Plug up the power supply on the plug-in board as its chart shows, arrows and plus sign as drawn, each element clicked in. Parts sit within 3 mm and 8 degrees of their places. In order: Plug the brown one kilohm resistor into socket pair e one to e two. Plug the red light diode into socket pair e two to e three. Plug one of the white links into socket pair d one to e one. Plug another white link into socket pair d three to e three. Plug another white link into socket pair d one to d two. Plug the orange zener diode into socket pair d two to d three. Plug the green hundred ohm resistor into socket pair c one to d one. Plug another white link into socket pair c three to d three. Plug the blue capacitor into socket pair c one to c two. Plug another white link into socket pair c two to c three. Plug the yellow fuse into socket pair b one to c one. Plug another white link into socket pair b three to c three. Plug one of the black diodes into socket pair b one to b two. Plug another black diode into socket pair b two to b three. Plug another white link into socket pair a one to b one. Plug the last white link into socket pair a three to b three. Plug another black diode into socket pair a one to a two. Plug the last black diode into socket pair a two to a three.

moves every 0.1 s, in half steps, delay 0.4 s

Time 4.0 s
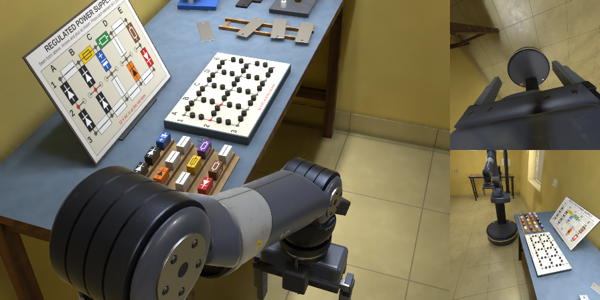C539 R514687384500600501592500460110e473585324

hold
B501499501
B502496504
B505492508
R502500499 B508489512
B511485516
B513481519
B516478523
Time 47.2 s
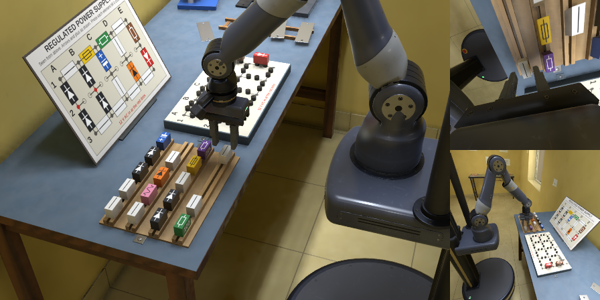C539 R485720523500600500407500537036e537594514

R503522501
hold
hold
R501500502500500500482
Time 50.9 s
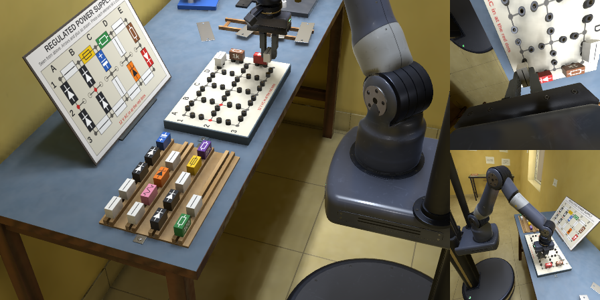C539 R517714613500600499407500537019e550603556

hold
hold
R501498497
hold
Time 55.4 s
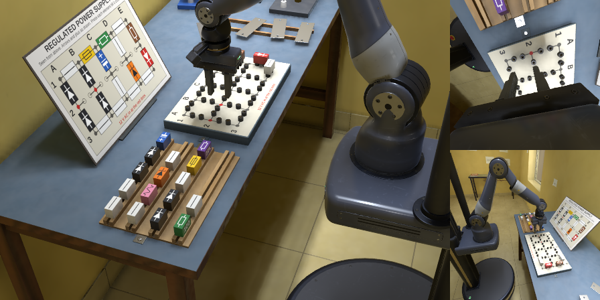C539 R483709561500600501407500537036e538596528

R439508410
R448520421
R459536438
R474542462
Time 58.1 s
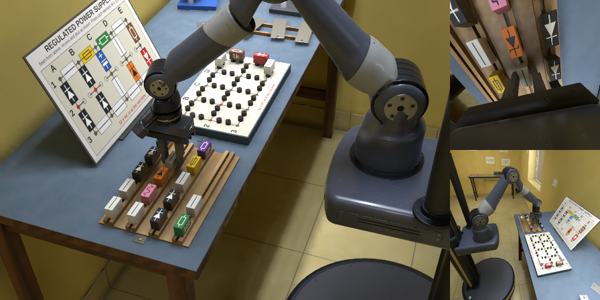C539 R454728518500600500407500537028e514610513

R502496499
R502486499
R501472502
R502446504
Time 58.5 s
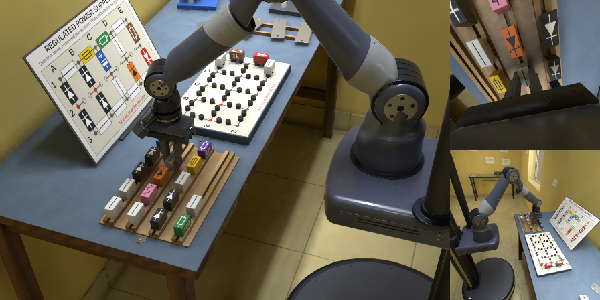C539 R454728518500600500407500537019e514610513

R505426509500504500500
R509418520500510500500
R515426535500516500500
R521450555500524500500
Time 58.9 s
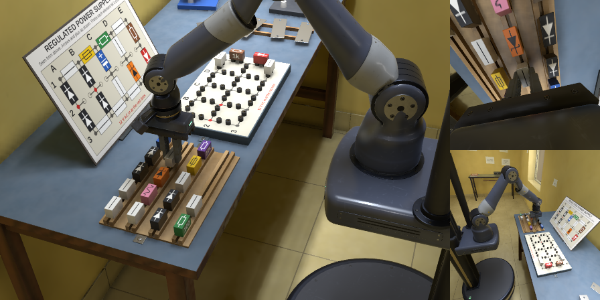C539 R454724518500600500407500537019e516608513

R527476570500532500500
R530494579500536500500
R531498581500538500500
R532498583500540500500
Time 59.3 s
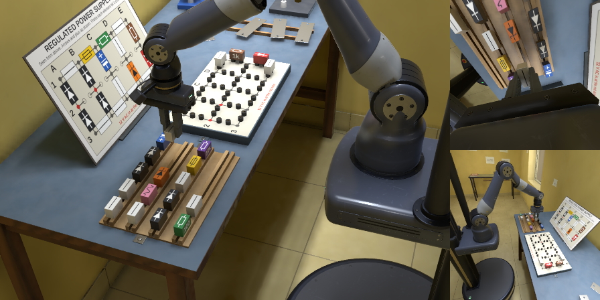C539 R456708524500600500411500545019e524602514

R532498583500540500500
R532500583502538499500
R533500585502538499500
R532500583500538500500
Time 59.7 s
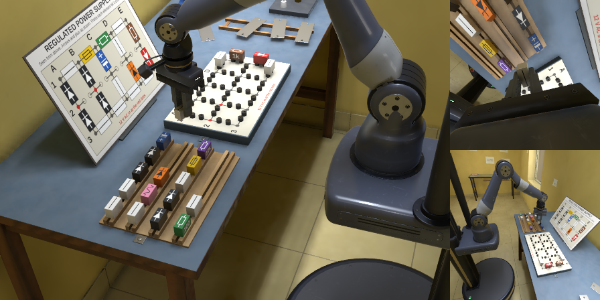C539 R462707541500600500426500567019e528600521

R530498584500540500500
R529498582502540499500
R532498583502538499500
R532498583501538502500
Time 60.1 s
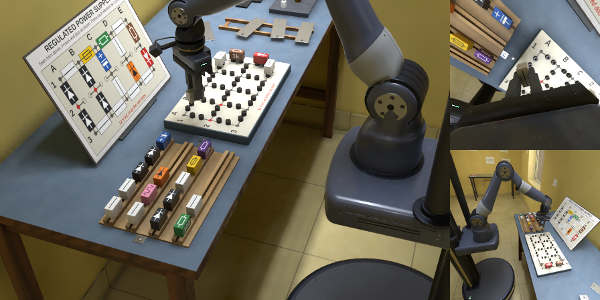C539 R468707559500600500449500586019e531600528

R531500581501538502500
R529500582500538500500
R531498581502538499500
R531498581502538499500
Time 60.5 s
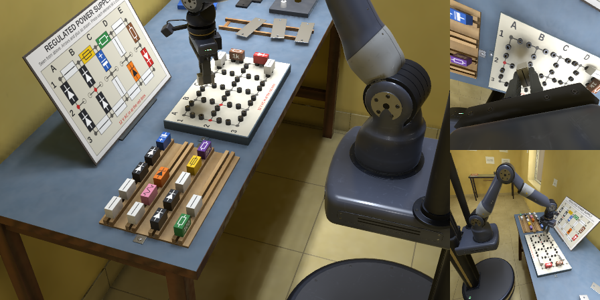C539 R475707577500600500476500597019e533601537

R531500581500538500500
R530506579500538500500
R527514574500536500500
R521530555503526501500
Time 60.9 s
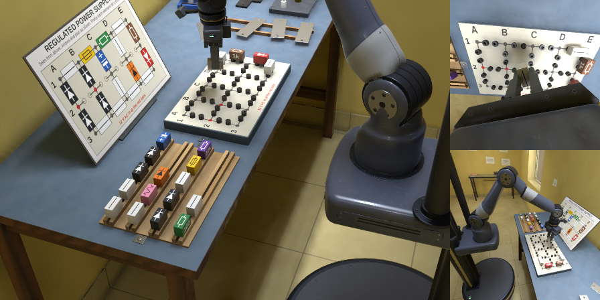C539 R481707595500600500505500600019e535604545

R516546537503516501500
R508544519500508500500
R503530505500504500500
R500514500
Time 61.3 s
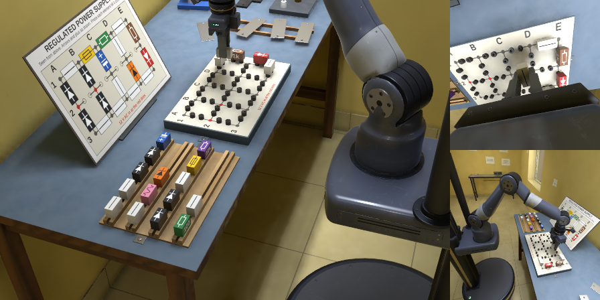C539 R486709612500600499531501595019e536610555

hold
hold
R502498499
hold
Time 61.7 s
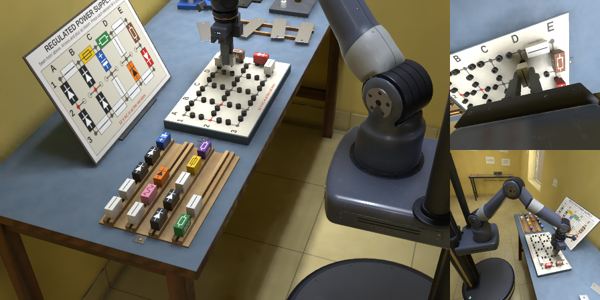C539 R488717616500600500537500593019e534615560

hold
hold
R501498497
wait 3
R504508498
R503518496
R503522496
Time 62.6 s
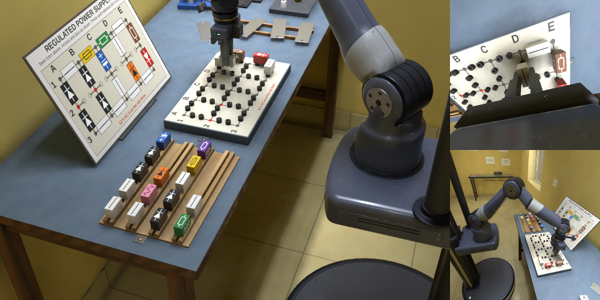C539 R487718616500600500537500593019e534615560

R501522497
R502528499
R502532499
R502528499
R502524499
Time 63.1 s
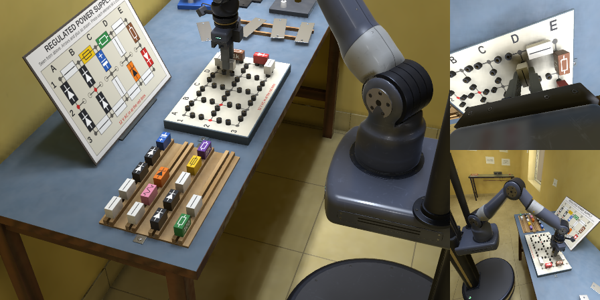C539 R488721615500600500537500593019e533616561

R502510499
R502496499
R502492499
hold
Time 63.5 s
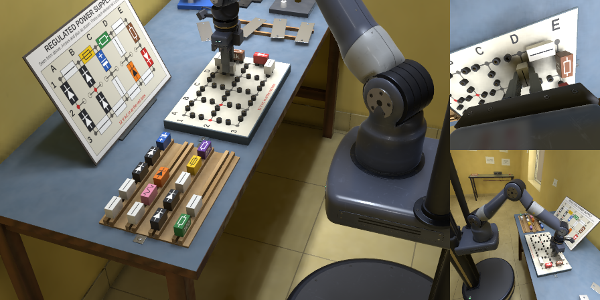C539 R488723615500600500537500593019e533617562

hold
R502492499500500500510
hold
hold
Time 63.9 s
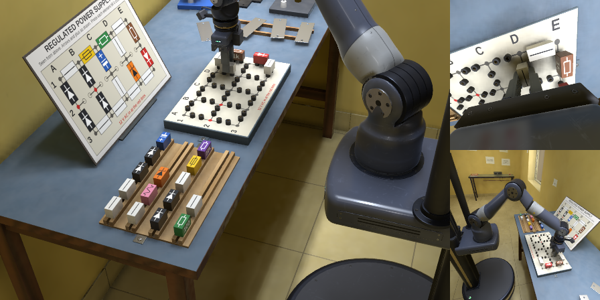C539 R488723615500600500537500593019e533617561

hold
R502494499500500500507
R502484499
R500466496
R498448488500504500500
